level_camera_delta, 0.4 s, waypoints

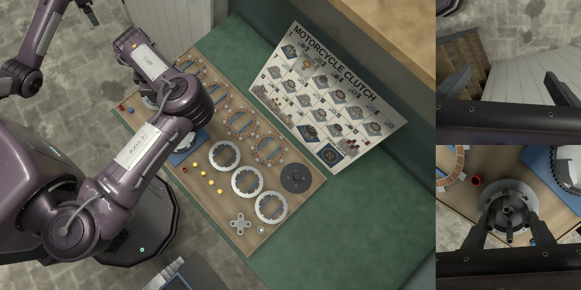R -203 985 450, 0 100 0, -4 0 -100, 58. L -428 930 731, 0 100 0, -39 0 92, 110. Base. Camera 1056, 1 97 26, 100 -1 0

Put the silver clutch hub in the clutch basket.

R525442454500500500490 L500500500 B500500500
